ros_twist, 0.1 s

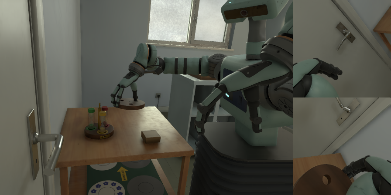R 523 3 143, -1 0 -100, 80 61 0, 76, tips 12 -6 104, 18 83 106, 4 82 105. L 355 435 253, 0 0 -100, -100 0 0, 81, tips 13 10 103, 18 -89 104, 3 -90 105. Base. Camera 526 727 384, -10 -95 -29, -99 9 8

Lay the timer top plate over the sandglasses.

right_twist: {linear: {x: 0.183, y: -0.022, z: 0.054}, angular: {x: 0.02, y: 0.00, z: 0.65}}
right_gripper: {position: 0.061}
right_thumb: {thumb_x: 0.000, thumb_y: 0.000, thumb_z: 0.000}
right_index: {index_x: 0.000, index_y: 0.000, index_z: 0.000}
right_middle: {middle_x: 0.000, middle_y: 0.000, middle_z: 0.000}
left_twist: {linear: {x: 0.000, y: 0.000, z: 0.000}, angular: {x: 0.00, y: 0.00, z: 0.00}}
left_gripper: {position: 0.081}
left_thumb: {thumb_x: 0.000, thumb_y: 0.000, thumb_z: 0.000}
left_index: {index_x: 0.000, index_y: 0.000, index_z: 0.000}
left_middle: {middle_x: 0.000, middle_y: 0.000, middle_z: 0.000}
cmd_vel: {linear: {x: 0.000, y: 0.000}, angular: {z: 0.00}}
